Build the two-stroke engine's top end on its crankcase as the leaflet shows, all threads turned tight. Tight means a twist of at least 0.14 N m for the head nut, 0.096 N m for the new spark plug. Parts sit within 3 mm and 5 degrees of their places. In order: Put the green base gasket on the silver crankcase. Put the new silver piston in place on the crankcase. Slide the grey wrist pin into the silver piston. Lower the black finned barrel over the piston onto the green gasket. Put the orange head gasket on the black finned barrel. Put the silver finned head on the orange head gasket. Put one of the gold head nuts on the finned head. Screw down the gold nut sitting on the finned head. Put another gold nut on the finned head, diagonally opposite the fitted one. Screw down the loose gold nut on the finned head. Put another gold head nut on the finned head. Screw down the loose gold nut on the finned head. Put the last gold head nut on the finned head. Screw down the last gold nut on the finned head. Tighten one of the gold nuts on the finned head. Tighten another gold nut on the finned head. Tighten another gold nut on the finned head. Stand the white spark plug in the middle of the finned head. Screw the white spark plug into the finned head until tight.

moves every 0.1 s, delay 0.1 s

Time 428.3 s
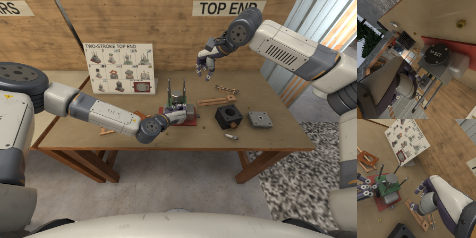C551 R526577372500600501443499582017t515524624i515569626m507543574r490541566l479539560e605548304 L497607358503504600409458504000t521456580i517452624m506457575r490460567l477461560e406549311 E500550

L500503509
L500503508i500500501
L500502507
L500501506i500498501
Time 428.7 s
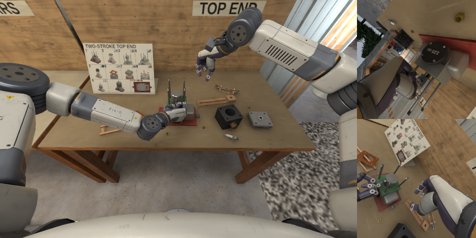C551 R526577372500600501443499582017t515524624i515569626m507543574r490541566l479539560e605548304 L497608362503504600409458504000t521456580i517454624m506457575r490460567l477461560e406550311 E500550

L501500505
L500500504
L500500502
hold
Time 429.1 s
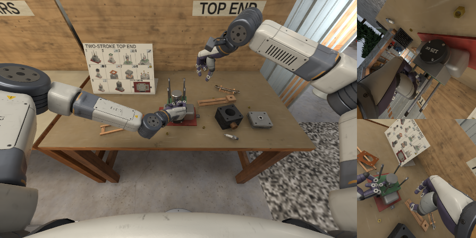C551 R526577372500600501443499582017t515524624i515569626m507543574r490541566l479539560e605548304 L498608364503504600409458504000t521456580i518452624m506457575r490460567l477461560e406550311 E500550

hold
hold
Li499500500
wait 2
L500499494
L500498487
L500494477
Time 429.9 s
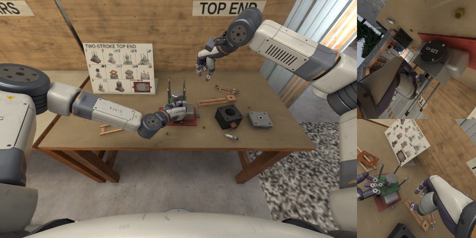C551 R526577372500600501443499582017t515524624i515569626m507543574r490541566l479539560e605548304 L497608362503504600409458504000t521456580i517452625m506457575r490460567l477461560e406550311 E500550

L500490471
L500489474
L500490483
L500494493
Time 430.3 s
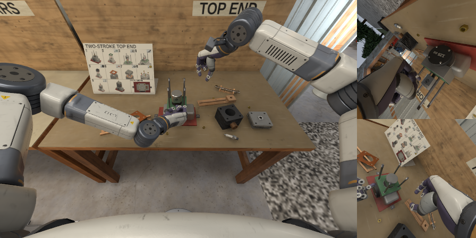C551 R526577372500600501443499582017t515524624i515569626m507543574r490541566l479539560e605548304 L497604352503504600409458505000t521456580i517452625m506457575r490460567l477461560e404548310 E500550

hold
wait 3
Rt500499501i500502500m499500501
Rt500492502i500511502m499499510r499500503l500500501
Rt500479502i500524501m498512532r499501525l501498514
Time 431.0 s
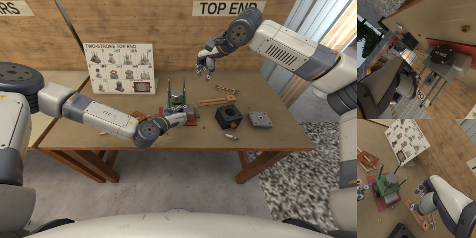C551 R526577372500600501443499582021t515522625i515573626m506543577r490541566l479539560e605548304 L498603351503504600409458504000t521456580i517452625m506457575r490460567l477461560e404548310 E500550

Rt500471500i502527500m498542547r497525550l499509537
Rt500472497i504523497m498556539r497553551l495541546
Ri505514497m499545518r498563529l491565527
Ri504507498m500524502r500537508l492555505
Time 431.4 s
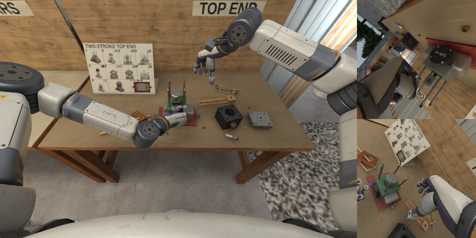C551 R526577372500600501443499582087t515492624i518601625m504588626r487575622l476561606e605548304 L498603351503504600409458504000t521456580i517452625m506457575r490460567l477461560e404548310 E500550

Rm500513499r501517498l498526494
Rr500508498l501508496
Rl501503498
hold
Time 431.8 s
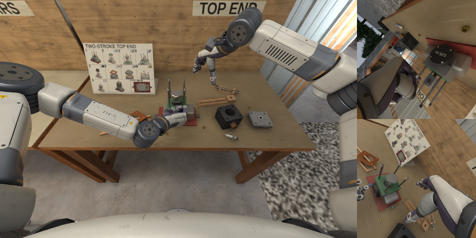C551 R526577372500600501443499582096t515488623i521602625m504606625r487605622l472603603e605548304 L498603351503504600409458504000t521456580i517452625m506457575r490460567l477461560e404548310 E500550

hold
R505504500498501500500t500516501i500490500m500488500r500488500l500492504 L498498499498499499500
R511510501497503499500 L495496498495497499500
R522520501495506497500t500514501i500490500m500488500r500488500 L491492496491493498500
R531529502493508495500t500512500i500491499m500488500r500488500l501491504 L487488495487489498500
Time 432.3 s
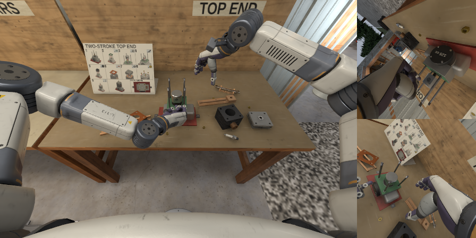C551 R529580372501600498445502584077t515502624i521593626m504596625r487596622l472597606e607549303 L496602350500508600409459504000t521456580i517452625m506457575r490460567l477461560e403546309 E500550

R539536502491509495500t500513500i500489500m500488500r500488500l501486503 L484485494483485497500
R544541502490510495500t500512500i500489500m500488500r500488500l501485502 L480483495479483496500
R546542502489511495500t500504500i500490500m500489500r500489500l500488500 L478482498478483494500e490468487
R546542503489511495500t500502500i500495500m500495500r500495500l500496500 L475481502477483492500
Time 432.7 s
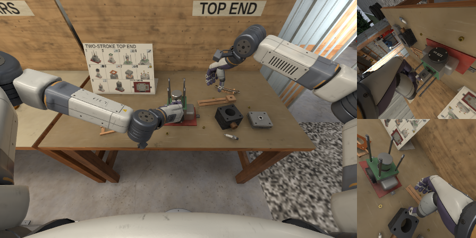C551 R543593372506599487456515588053t515514624i521582626m504583625r487583622l473583609e610553300 L489598348484529594407463496000t521456580i517452625m506457575r490460567l477461560e401538307 E500550

R542538502490510495500t500502500i500496500m500495500r500496500l500498500 L474482508478484490500
R537534502491509496500e504507496 L473482514478486487500
R526524502494507497500t500502500i500497500e502503498 L473482517479487484500
R516515501497504498500t501500500i500499500 L472483517480487482500
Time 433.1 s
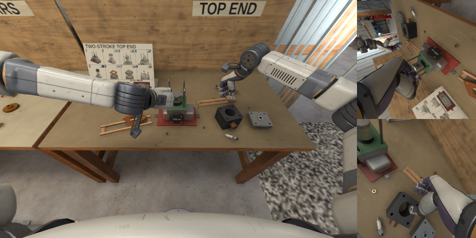C551 R562610373509595470472532590043t515517625i521575626m504575625r487576622l473578609e612557298 L477591351472563572404475484000t521456580i517452625m506457575r490460567l477461560e390527296 E500550

R507507500499502499500t500501500 L472484517482488480500
Ri500501500 L472484519483489479500
L474486522485490477500
L475488524487490476500
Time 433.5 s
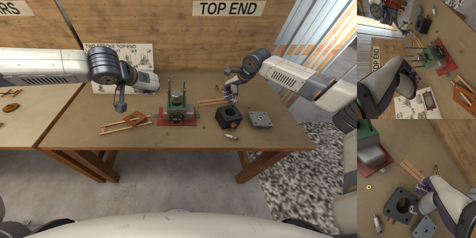C551 R565612373509594468475534591042t515518625i521575625m504575625r487576622l473578609e613558298 L466585358483585550404497472000t521456580i517452625m506457575r490460567l477461560e380529287 E500550

L476490525489490475500
L477491525490491475500
L477491525492491474500
L477492524494491474500e490523492
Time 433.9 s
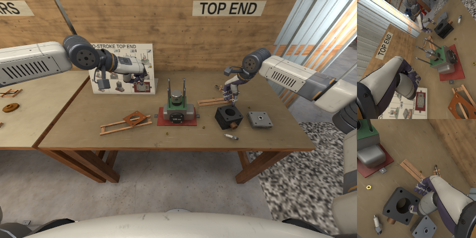C551 R565612373509594468475534591042t515518625i521575626m504575625r487576622l473578609e613558298 L458581366506593536411521459000t521456580i517452625m506457575r490460567l477461560e376536283 E500550

L479493522496491476500
L483494518497493480500
L488496512498495486500
L493498507498497491500
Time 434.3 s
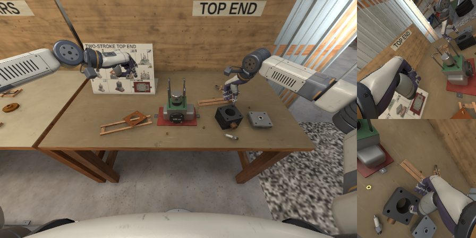C551 R565612373509594468474534591042t515518625i521575626m504575625r487576622l473578609e613558298 L450578376535588532430547447000t521456580i517452625m506457575r490460567l477461560e372547280 E500550

L497499503
hold
hold
hold
